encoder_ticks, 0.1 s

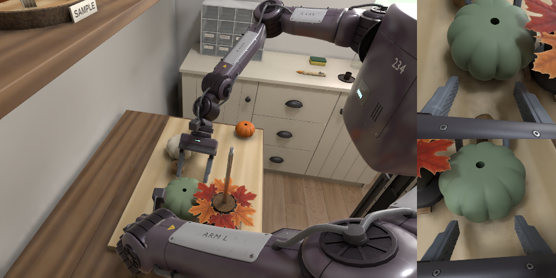R joints 86 36 -119 91 -18 15 -113, 519 -2 62, 10 70 -71, 99 -14 0, 73. L joints 89 41 -125 73 -27 47 -139, 544 153 57, -10 -70 -71, -99 15 0, 73. Torso joints 767. Camera 445 497 649, 5 -75 -66, -99 -11 5
3021,2454,696,3085,1848,2222,767,73,3060,2509,625,2876,1738,2582,464,73,767

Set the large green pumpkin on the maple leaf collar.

3007,2439,698,3076,1855,2208,770,73,3052,2510,633,2889,1744,2568,471,73,767
